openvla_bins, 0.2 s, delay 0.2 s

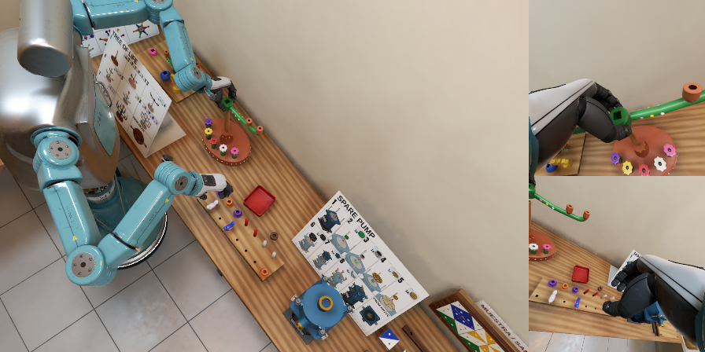R -152 54 1265, -10 44 89, 95 -23 22, 34, tips 15 22 124, 21 71 125, 4 71 126. L -130 -258 1521, 18 59 79, -54 73 -42, 32, tips 16 -22 124, 22 -69 125, 4 -70 125. Base. Camera 1532, 10 -45 -89

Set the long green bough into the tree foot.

128 128 128 128 128 128 91 128 128 128 128 128 128 128 128 128 129 131 134 131 124 130 46 128 128 128 128 128 128 128 128 128 128 128 128
